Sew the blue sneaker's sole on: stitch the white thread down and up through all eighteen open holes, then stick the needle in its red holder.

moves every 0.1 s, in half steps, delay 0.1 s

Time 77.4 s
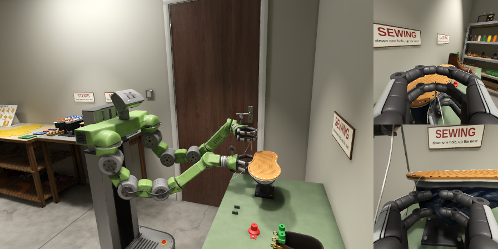C514 R584625521595500469469500405012t518486630i518514630m482514631r482486631e456659530 L581592524525500403403500475000t518506632i518495632m482494631r482506631e505638598

L511502466
L502500481
L498500492
hold
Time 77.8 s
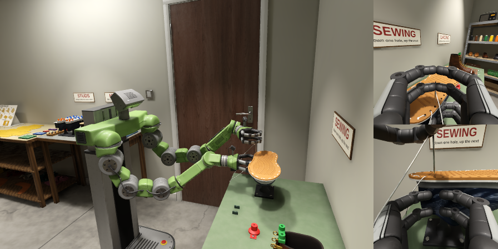C514 R584625521595500469469500405012t518486630i518514630m482514631r482486631e456659530 L583592521525500403403500475000t518506632i518495632m482494631r482506631e506637595

hold
hold
hold
hold
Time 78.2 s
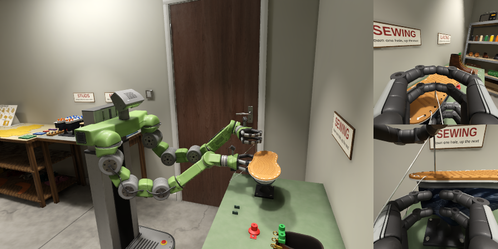C514 R584625521595500469469500405012t518486630i518514630m482514631r482486631e456659530 L583592521526500403403500474000t518506632i518495632m482494631r482506631e506637595

hold
hold
hold
hold
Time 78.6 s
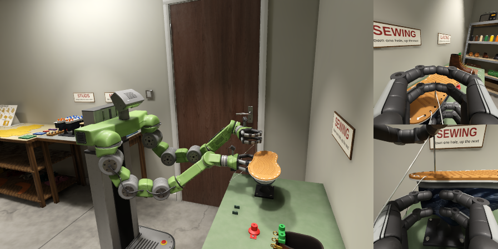C514 R584625521595500469469500405012t518486630i518514630m482514631r482486631e456659530 L583592521526500403403500474000t518506632i518495632m482494631r482506631e506637596

hold
hold
hold
hold
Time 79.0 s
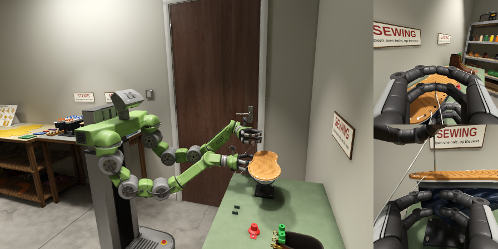C514 R584625521595500469469500405012t518486630i518514630m482514631r482486631e456659530 L583592521526500403403500474000t518506632i518495632m482494631r482506631e506637596

hold
hold
R498498501 L497502499
L497504499
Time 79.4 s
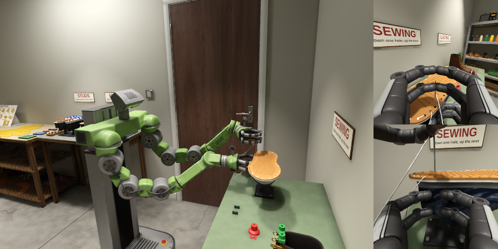C514 R584625521595500469469500405012t518486630i518514630m482514631r482486631e456659530 L583592521526500403403500474000t518506632i518495632m482494631r482506631e506637596

L496512500
L496518500
L497526499
L497534499
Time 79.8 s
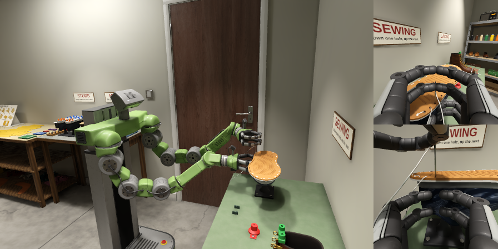C514 R584625521595500469469500405012t518486630i518514630m482514631r482486631e456659530 L583598521526500403403500474000t518506632i518495632m482494631r482506631e505640596

L497536499
L497536499
L497526499
L497516499
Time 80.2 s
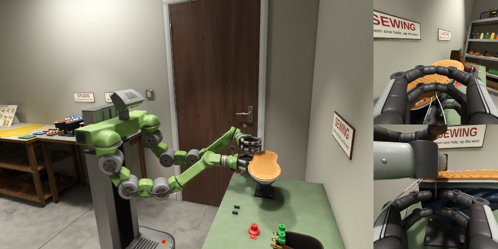C514 R584625521595500469469500405012t518486630i518514630m482514631r482486631e456659530 L583604521526500403403500474000t518506632i518495632m482494631r482506631e503645596

L497504499
hold
hold
hold
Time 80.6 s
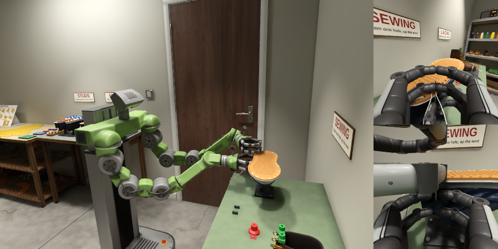C514 R584625521595500469469500405012t518486630i518514630m482514631r482486631e456659530 L583605521526500403403500474000t518506632i518495632m482494631r482506631e503645596

hold
hold
hold
hold
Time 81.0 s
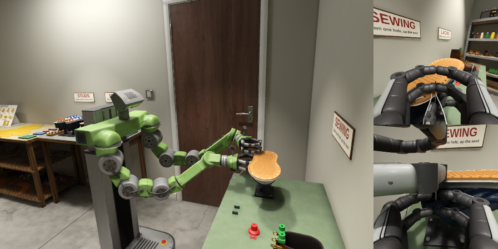C514 R584625521595500469469500405012t518486630i518514630m482514631r482486631e456659530 L583605521526500403403500474000t518506632i518495632m482494631r482506631e503645596

hold
hold
hold
hold
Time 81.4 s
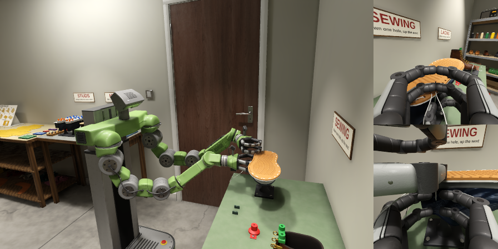C514 R584625521595500469469500405012t518486630i518514630m482514631r482486631e456659530 L583605521526500403403500474000t518506632i518495632m482494631r482506631e503645596

hold
hold
hold
Rt500503501i500497500m500497500r500503500
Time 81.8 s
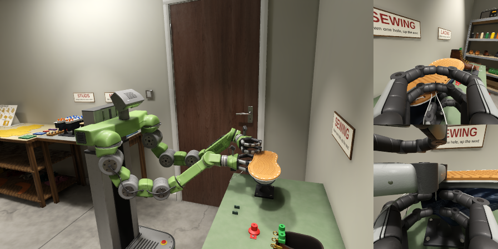C514 R584625521595500469469500405012t518486630i518514630m482514631r482486631e456659530 L583605521526500403403500474000t518506632i518495632m482494631r482506631e503645596

Rt500505501i500495500m500495500r500505500
Rt500505500m500495500r500505500
Rt500504500i500495500m500495500r500505500
Rt500504500i500495500m500495500r500505500
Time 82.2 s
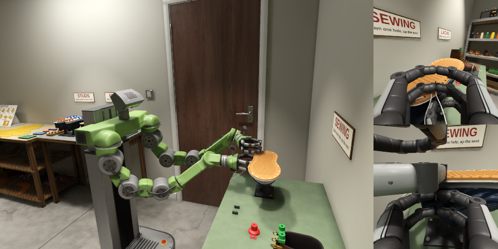C514 R584625521595500469469500405000t518493631i518508631m482508631r482492631e456659530 L583605521526500403403500474000t518506632i518495632m482494631r482506631e503645596

Rt500504500i500495500m500495500r500505500
Rt500499500i500499500m500495500r500505500
Ri500500499m500494499r500506499
Rt500502498i500497498m500497497r500503497
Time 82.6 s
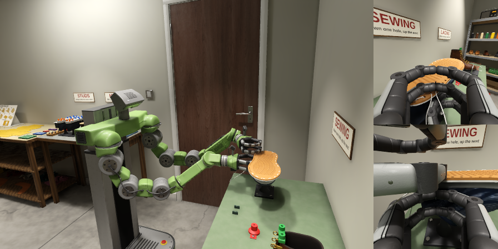C514 R584625521595500469469500405000t518493631i518507631m482506633r482494633e456659530 L583605521526500403403500474000t518506632i518495632m482494631r482506631e503645596

Rt500505498i500494497m500494495r500506495
Rt500505498i500493497m500493495r500507495
R496498500i500494497
hold
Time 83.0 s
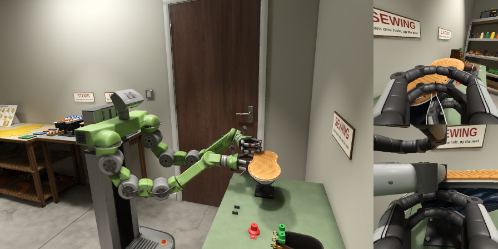C514 R584625521595500469469500405000t518494631i518507631m482506631r482494631e456659530 L583605521526500403403500474000t518506632i518495632m482494631r482506631e503645596

R496498500
R496498500 Lm500506496
R496498500 Lt500498497i500504496m500503497r500497497
Lt500504498i500497498m500497499r500503499
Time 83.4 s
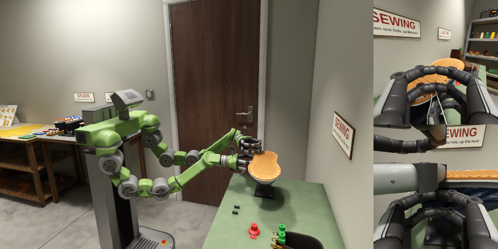C514 R584625521595500469469500405000t518494631i518507631m482506631r482494631e456659530 L583605521526500403403500474000t518506632i518495632m482494631r482506631e503645596

Lt500507499i500492499m500493500r500507500
Lt500507499m500492500r500508500
Lt500504500i500494500
Lm500498500
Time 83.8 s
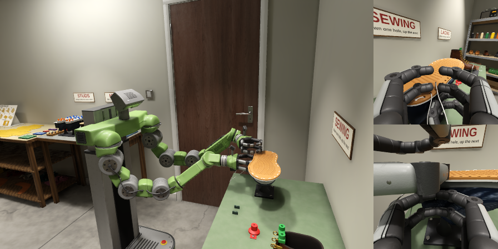C514 R583625521595500469469500405000t518494631i518507631m482506631r482494631e455659530 L583605521526500403403500474011t518514630i518487631m482486630r482514630e503645596

Lr500501500
L496498500t500502500i500498500m500498500r500502500
R497500499 L494498507t500505500i500495500m500495500r500505500
R497506499 L491498519
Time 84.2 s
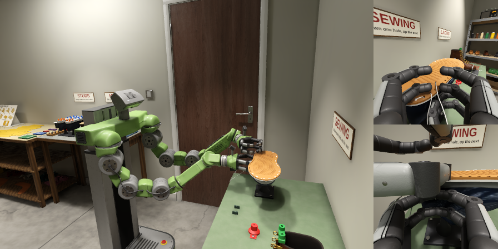C514 R583625521595500469469500405000t518494631i518507631m482506631r482494631e455660530 L583605521526500403403500474015t518516630i518484631m482484630r482516630e502646597

R497518499 L483498541
R496530500 L476500562t500496500i500503500m500503500r500497500
R489540496 L470500578t500497499i500503499m500503499r500498499
R481544491498500501500 L467498586t500495499i500505498m500505498r500495498
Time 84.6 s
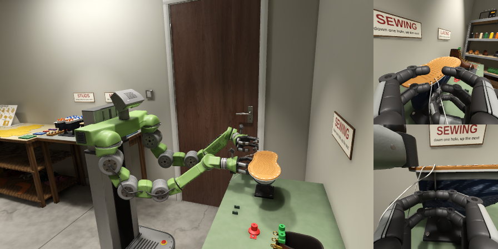C514 R583631521595500469469500405000t518494631i518507631m482506631r482494631e453663530 L578605534526500403403500474015t518515630i518484630m482484630r482517630e499650603

R459530477486498504500 L467498577t500499500i500502500m500502500r500497500
R438512460471494509500 L471500562500500500500i500502500m500502500r500498500
R427492441445488514500 L473506532500494500500i500500501m500500501r500500501
R424478429423482520500 L476516505500488500500i500502500m500502500r500499500
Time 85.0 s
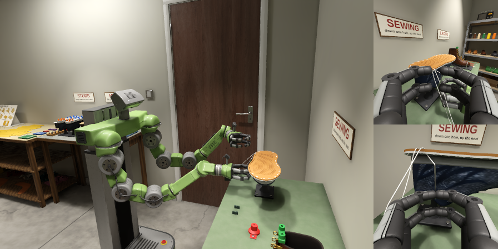C514 R570634512597500476477468408000t518494631i518507631m482506631r482494631e442670525 L572606547530500404404500470012t518514630i518486630m482486630r482514630e495654609

R424470425413480520500 L476526487500482500500i500500501m500500501r500500501
R425468427408480516500 L473534479500478500500
R426468426405480513500 L469538477500476500500
R426468426403480509500 L469538477500474500500
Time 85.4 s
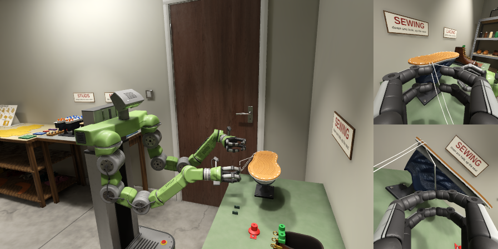C514 R554628497600500491495415447000t518494631i518507631m482506631r482494631e430671516 L567614543545500411411500455012t518514630i518486631m482486631r482514631e483664607

R433468436400478506500 L469538475500472500500
R446470454396478504500 L468540473502472499500
R472472487394476498500 L466542474500472500500
R503478525391476493500 L467544476500472500500
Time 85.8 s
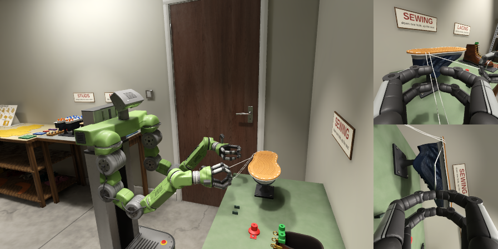C514 R545622490600500508498402522000t518494631i518507631m482506631r482494631e428672509 L561623538563500422422500437012t518514630i518486631m482486631r482514631e468673603

R522482554391476488500 L469544475500470500500
R533484566394476485500 L469544475500470500500
R535484572395474478500 L470542472500472500500
R535484572397474472500 L472536467502474499500
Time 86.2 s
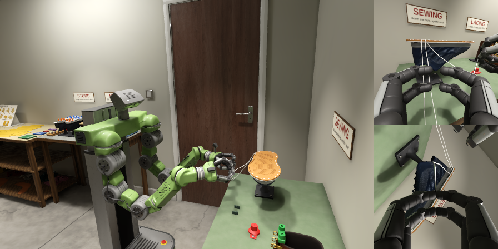C514 R552619505596499527477447582000t518494631i518507631m482506631r482494631e436671507 L555632532578501437437499422012t518514630i518486631m482486631r482514631e454679602

R533486566406478473500 L476526458501480497500
R527488554422482474500 L484516446499488498500
R518490538445486481500 L491506447500494500500
R507494521471494489500 L494500459
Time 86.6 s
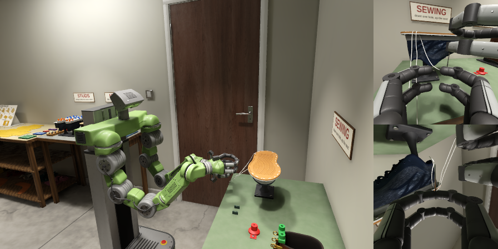C514 R557617515593500538462495592000t518494631i518507631m482506631r482494631e444668507 L552636522583500444444500417012t518514630i518486631m482486631r482514631e452680599

Re513504499 L495500476
hold
R498496501500498500500 L497498499
hold
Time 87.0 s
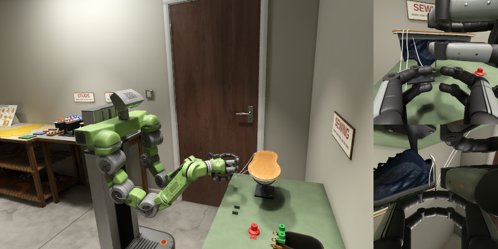C514 R557616516592500539461500592000t518494631i518507631m482506631r482494631e445669507 L552636519583500444444500417012t518514630i518486631m482486631r482514631e453679597

hold
hold
hold
R499500503 L501500502
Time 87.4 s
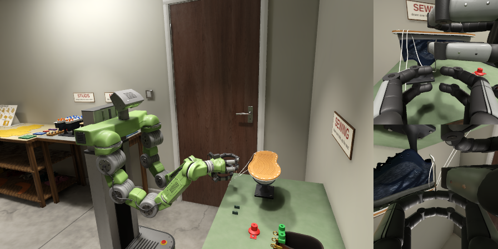C514 R557617516592500539461500592000t518494631i518507631m482506631r482494631e445669507 L552636519583500444444500417012t518514630i518486631m482486631r482514631e453679597

L502500504
hold
hold
hold
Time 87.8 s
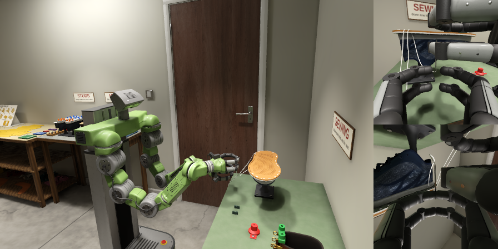C514 R558617516592500539461500592000t518494631i518507631m482506631r482494631e445669507 L552636519583500444444500417012t518514630i518486631m482486631r482514631e453679597

hold
hold
hold
hold
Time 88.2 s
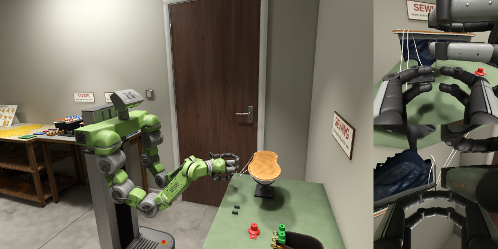C514 R558617516592500539461500592000t518494631i518507631m482506631r482494631e445669507 L552636519583500444444500417012t518514630i518486631m482486631r482514631e453679597

hold
L505500496
L514500492
L521500488502500499500
L524500485
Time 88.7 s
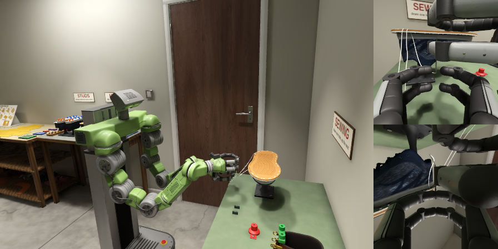C514 R558617516592500539461500592000t518494631i518507631m482506631r482494631e445669507 L556636517583501444444501417012t518514630i518486631m482486631r482514631e455679595

L520500486
L512500492
L503500497
hold
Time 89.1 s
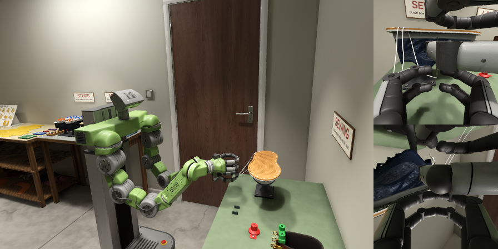C514 R558617516592500539461500592000t518494631i518507631m482506631r482494631e445669507 L558636515583501444444501417012t518514630i518486631m482486631r482514631e457678593

L498498501
Lt500498501i500503500m500503500r500497500
Lt500495501i500505500m500505500r500495500
Lt500495500i500505500m500505500r500495500
Lt500496500i500505500m500505500r500495500
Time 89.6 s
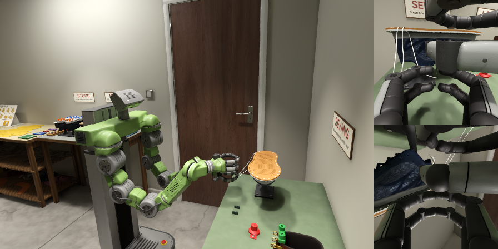C514 R558617516592500539461500592000t518494631i518507631m482506631r482494631e445669507 L558636515583501444444501417004t518510631i518490631m482490631r482510631e457678593

Lt500496500i500505500m500505500r500495500
Lt500496500i500504500m500505500r500495500
Lt500500499i500501499m500501499r500499499
Lt500499498i500504497m500503497r500497497
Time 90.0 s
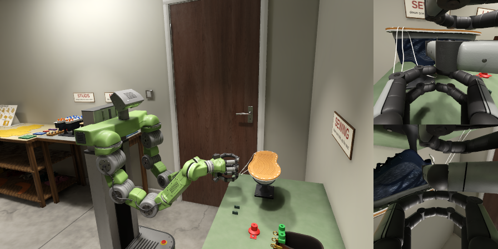C514 R558617516592500539461500592000t518494631i518507631m482506631r482494631e445669507 L558636515583501444444501417000t518507631i518493631m482494631r482507631e457678593

L496498502t500498497i500506496m500505496r500495496
L495498503i500505497
Rt500503498i500495497m500495497r500505497
Rt500501499i500498499m500498499r500502499 Lm500505498r500495498
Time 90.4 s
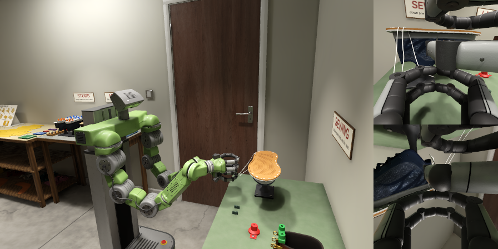C514 R558617516592500539461500592000t518494631i518507631m482506631r482494631e445669507 L558636516583501444444501417000t518508630i518495630m482494630r482506630e457678594

Rt500499500i500501500m500501500r500499500
Rt500498500i500502500m500501500r500499500
Rt500498500i500503500m500502500r500498500
Rt500497500i500503500m500502499r500498499
